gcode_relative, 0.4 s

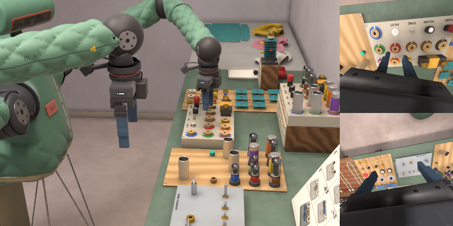R 508 -540 346, 0 0 -100, 0 100 0, 110. L 684 93 122, 0 0 -100, 35 94 0, 34. Base. Camera 675 -1409 793, -8 90 -42, 100 7 -3

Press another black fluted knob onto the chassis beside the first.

T1 G91 G1 X0.0 Y-0.2 Z-0.1
T2 G91 G1 X35.6 Y-83.6 Z3.1 A0.1 B0.2 C-13.1 S34.1
